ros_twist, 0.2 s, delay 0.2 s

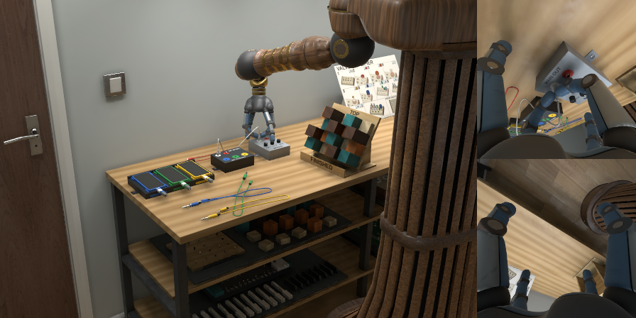R 411 -497 283, 0 0 -100, 0 100 0, 195, tips 0 -110 179, 109 0 179, 0 109 179, -109 0 179. L 758 229 59, -29 11 -95, 4 -99 -13, 3, tips 0 10 163, 116 0 177, 4 -13 163, -115 0 177. Base. Camera -1331 1166 938, 85 -34 -39, -38 -93 -1

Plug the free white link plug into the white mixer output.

right_twist: {linear: {x: 0.000, y: 0.000, z: 0.000}, angular: {x: 0.00, y: 0.00, z: 0.00}}
right_gripper: {position: 0.195}
right_thumb: {thumb_x: 0.000, thumb_y: 0.000, thumb_z: 0.000}
right_index: {index_x: 0.000, index_y: 0.000, index_z: 0.000}
right_middle: {middle_x: 0.000, middle_y: 0.000, middle_z: 0.000}
right_ring: {ring_x: 0.000, ring_y: 0.000, ring_z: 0.000}
left_twist: {linear: {x: 0.002, y: -0.001, z: -0.013}, angular: {x: -0.04, y: 0.01, z: 0.00}}
left_gripper: {position: 0.000}
left_thumb: {thumb_x: -0.003, thumb_y: -0.002, thumb_z: -0.007}
left_index: {index_x: 0.000, index_y: 0.000, index_z: 0.000}
left_middle: {middle_x: 0.004, middle_y: -0.003, middle_z: 0.007}
left_ring: {ring_x: 0.000, ring_y: 0.000, ring_z: 0.000}
cmd_vel: {linear: {x: 0.000, y: 0.000}, angular: {z: 0.00}}
